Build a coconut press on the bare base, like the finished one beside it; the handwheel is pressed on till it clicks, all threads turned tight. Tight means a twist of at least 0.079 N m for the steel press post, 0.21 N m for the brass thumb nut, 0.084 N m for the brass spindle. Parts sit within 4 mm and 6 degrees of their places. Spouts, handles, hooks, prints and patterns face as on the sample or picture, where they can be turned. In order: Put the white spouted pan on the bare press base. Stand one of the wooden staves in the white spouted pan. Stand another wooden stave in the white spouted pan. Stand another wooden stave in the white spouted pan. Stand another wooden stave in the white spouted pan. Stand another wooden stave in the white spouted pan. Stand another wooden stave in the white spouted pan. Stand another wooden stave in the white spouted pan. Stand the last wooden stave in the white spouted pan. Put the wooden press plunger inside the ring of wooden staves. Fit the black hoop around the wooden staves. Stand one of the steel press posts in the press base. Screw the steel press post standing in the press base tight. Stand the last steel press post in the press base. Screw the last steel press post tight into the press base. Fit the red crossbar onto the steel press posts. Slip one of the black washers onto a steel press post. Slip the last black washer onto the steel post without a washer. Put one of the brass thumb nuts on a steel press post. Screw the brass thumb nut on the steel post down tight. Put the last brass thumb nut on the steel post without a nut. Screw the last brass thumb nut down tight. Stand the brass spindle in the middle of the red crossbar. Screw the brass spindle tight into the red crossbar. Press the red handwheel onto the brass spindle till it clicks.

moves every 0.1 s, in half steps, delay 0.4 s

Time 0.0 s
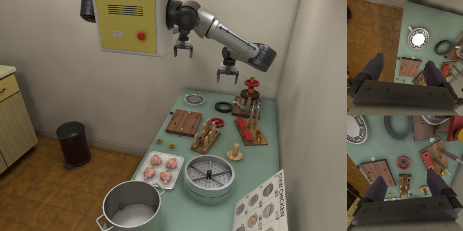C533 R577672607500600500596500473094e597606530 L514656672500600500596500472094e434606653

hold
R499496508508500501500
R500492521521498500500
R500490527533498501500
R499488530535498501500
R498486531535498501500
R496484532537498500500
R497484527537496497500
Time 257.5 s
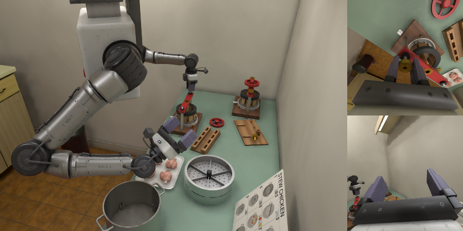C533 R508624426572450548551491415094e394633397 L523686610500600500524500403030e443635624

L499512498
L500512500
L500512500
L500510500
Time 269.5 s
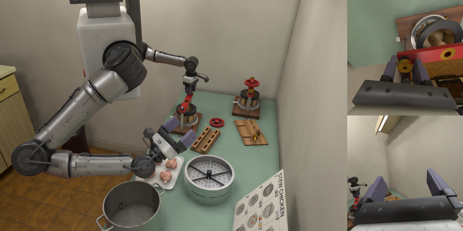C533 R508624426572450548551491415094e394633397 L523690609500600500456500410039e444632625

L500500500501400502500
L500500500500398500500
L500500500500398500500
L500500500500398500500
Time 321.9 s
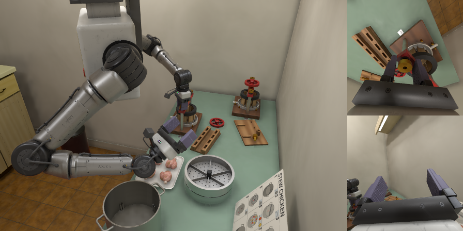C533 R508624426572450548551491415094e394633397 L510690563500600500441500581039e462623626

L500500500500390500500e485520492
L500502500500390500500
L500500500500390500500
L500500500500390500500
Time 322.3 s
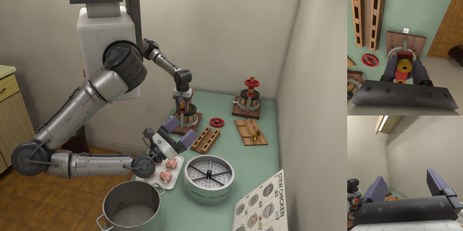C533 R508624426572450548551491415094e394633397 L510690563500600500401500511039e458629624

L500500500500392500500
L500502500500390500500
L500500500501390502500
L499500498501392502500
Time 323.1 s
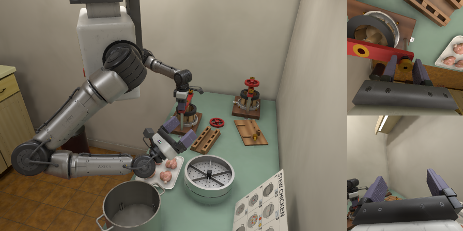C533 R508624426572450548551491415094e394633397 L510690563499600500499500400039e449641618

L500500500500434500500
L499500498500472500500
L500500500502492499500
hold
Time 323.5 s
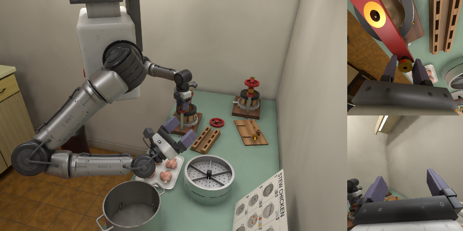C533 R508624426572450548551491415094e394633397 L510690563500600500572500430039e445648612

L500500500500500500500
hold
hold
hold
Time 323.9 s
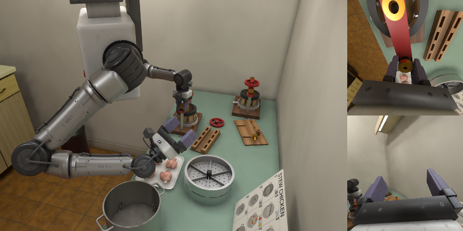C533 R508624426572450548551491415094e394633397 L510690563500600500580500440030e444649611

L500500500500542500500
L500500500500586500500
L500500500498600501500
L500500500498600501500
L500500500500600500500
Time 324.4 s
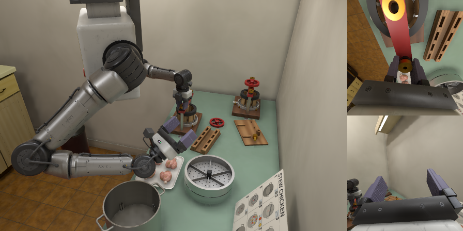C533 R508624425572450548551491415094e394633397 L510690563500600501572500431030e445648612

L500500500500600500500
L500500500500600500500
L500500500500600500500
L500500500500600500500
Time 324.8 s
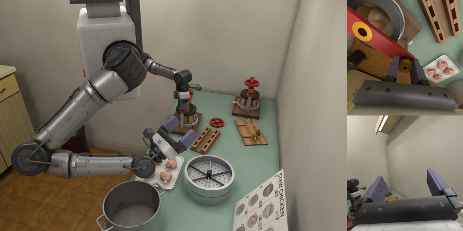C533 R508624426572450548551491415094e394633397 L510690563500600500504500400030e449641617

L500500500500600500500
L500500500500602500500
L500500500500600500500
L500500500501600502500e523472512
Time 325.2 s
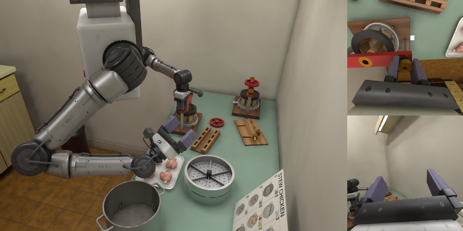C533 R508624426572450548551491415094e394633397 L510690563500600500434500425030e453635621

L500500500501600502500
L500500500500602500500
L500500500500600500500
L500500500501600502500
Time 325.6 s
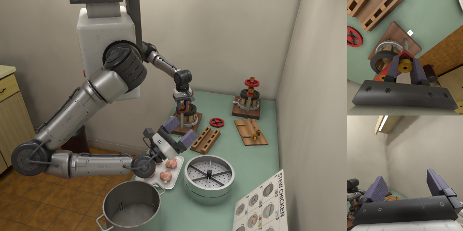C533 R508624426572450548551491415094e394633397 L510690563500600500400500491030e457629624

L500500500501602502500
L500500500500602500500
L500500500501600502500
L500500500501600502500
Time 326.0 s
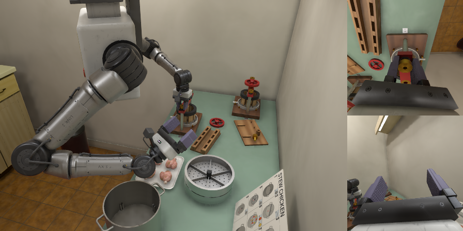C533 R508625426572450548551491415094e394633397 L510690563500600500422500563030e461624625

L500500500501600502500
L500500500501600502500
L500500500500594500510
L500500500500564500500
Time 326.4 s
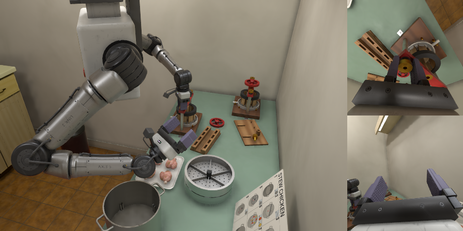C533 R508624426572450548551491415094e394633397 L510691563500600500488500599030e465620627

L500500500501528502500
hold
hold
hold
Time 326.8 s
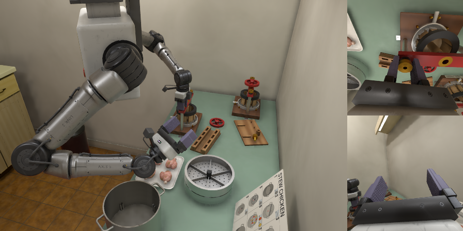C533 R508624426572450548551491415094e394633397 L510691563500600500550500587030e468616627

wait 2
L500500500500458500500
L500500500500416500500
L498500501502400499500
L500500500502400499500
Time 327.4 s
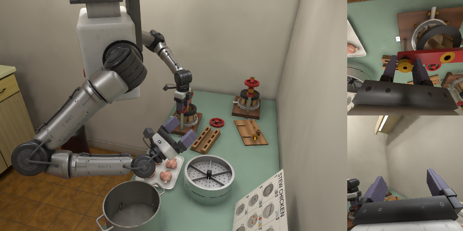C533 R508624426572450548551491415094e394633397 L510691563499600500552500585040e468616627

L500500500499400498500
L500500500500398500500e486518496
L500500500500398500500
L502500499500400500500
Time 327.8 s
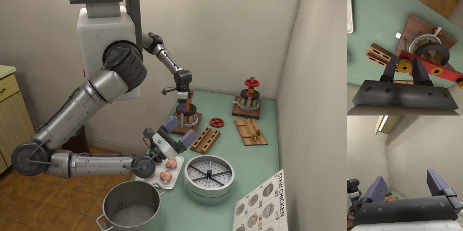C533 R508624426572450548551491415094e394633397 L510690563500600500486500599040e465620626

L500502500500400500500
L500502500502400499500
L500500500500400500500
L499500498500400500500
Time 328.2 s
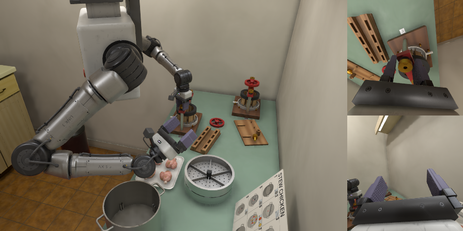C533 R508624426572450548551491415094e394633397 L510690563500600500421500562040e461625625

L498500501500400500500
L500500500500400500500
L500500500500400500500
L500500500500400500500e487520488
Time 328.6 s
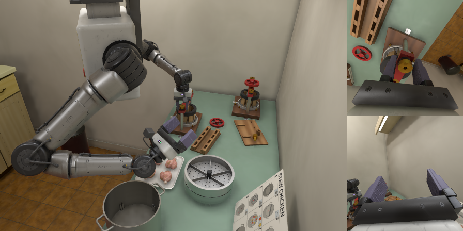C533 R508624426572450548551491415094e394633397 L510691563500600500401500490040e457630624

L500500500500400500500
L500500500500400500500
L499502498500398500500
L500500500500398500500
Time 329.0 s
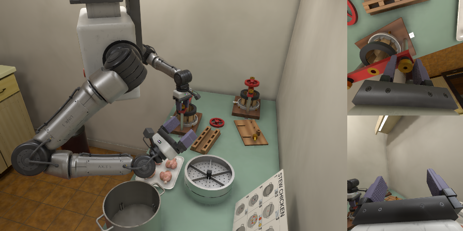C533 R508624426572451548551491415094e394633397 L510690563500600500435500424040e453635621

L500500500500400500500
L500500500500400500500
L502500499502400499500
L500500500501408502461
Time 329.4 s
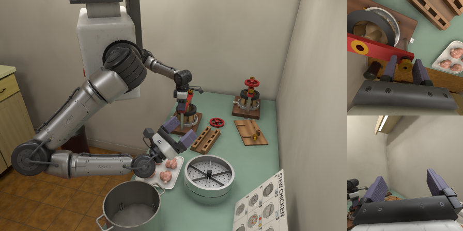C533 R508624426572450548551491415094e394633397 L510691563500600500507500400040e449641617

L500500500500438500500e490516485
L500500500500474500500
L500500500500492500500
hold
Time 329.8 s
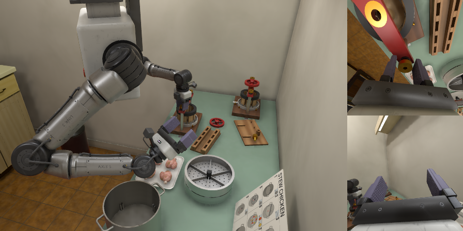C533 R508624426572450548551491415094e394633397 L510690563500600500572500431040e444648612

hold
hold
hold
L500500500500544500500
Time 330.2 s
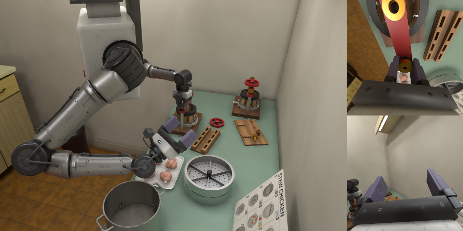C533 R508624426572450548551491415094e394633397 L510691563500600500581500441029e444648611

L500500500500586500500
L500500500500600500500
L500500500500600500500
L500500500500600500500
L500500500500600500500
L500500500500600500500
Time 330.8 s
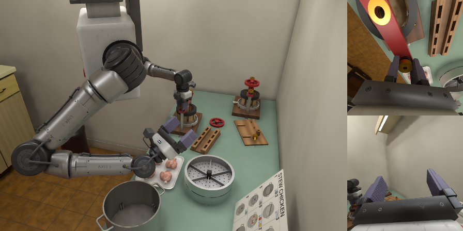C533 R508624426572450548551491415094e394633397 L510691563500600500550500413029e447644615

L500500500500602500500
L500500500500600500500
L500500500500600500500
L500500500500600500500
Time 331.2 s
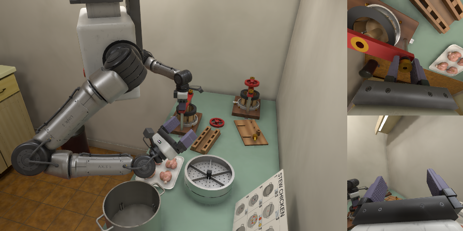C533 R508625426572450548551491415094e394633397 L510691563500600500476500403029e451638619

L500500500500600500500
L500500500500602500500
L500500500500602500500e523472512
L500500500500600500500
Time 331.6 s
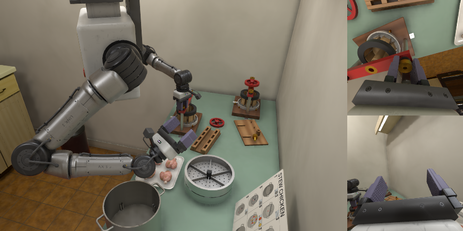C533 R508624426572450548551491415094e394633397 L510691563500600500415500447029e455632622

L500500500500600500500
L500500500500600500500
L500500500501600502500
L500500500501600502500
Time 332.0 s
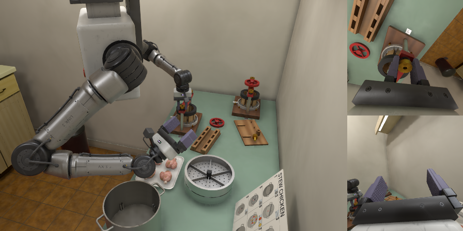C533 R508625426572450548551491415094e394633397 L510691563500600500402500520029e460627625

L500500500500600500500
L500500500500600500500
L500500500501602502500
L500500500501602502500
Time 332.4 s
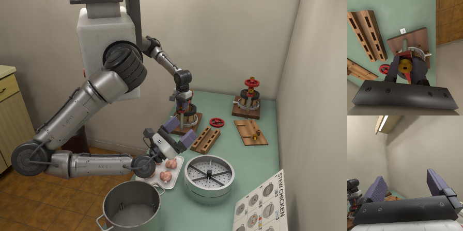C533 R508624426572450548551491415094e394633397 L510691563500600500443500582029e463622626

L500500500500594500510
L500500500500562500500
L500500500500528500500
hold
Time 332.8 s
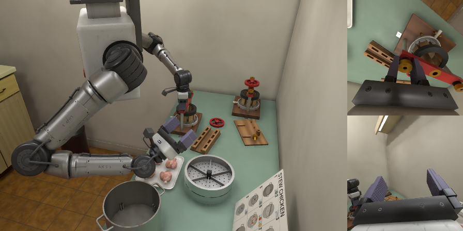C533 R508624426572450548551491415094e394633397 L510691563500600500516500599029e467617627

hold
hold
hold
hold
